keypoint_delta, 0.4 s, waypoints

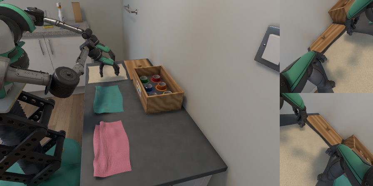R -189 490 928, 2 100 -1, 90 -1 43, 77, tips 15 0 125, 21 93 126, 4 93 125, -13 93 122, -27 92 108. L -237 486 1110, 2 100 1, -100 2 -4, 77, tips 15 -1 124, 21 -93 126, 4 -92 126, -13 -93 122, -28 -94 107. Base. Camera 1312, 1 56 83, 100 -2 0

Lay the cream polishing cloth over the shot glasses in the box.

R500527499502499505493500502t500500500i500499500m500499500r500500500l500503499 L501530503504501500495500500t500500500i500501500m500500500r500500500l500500500 B500500500
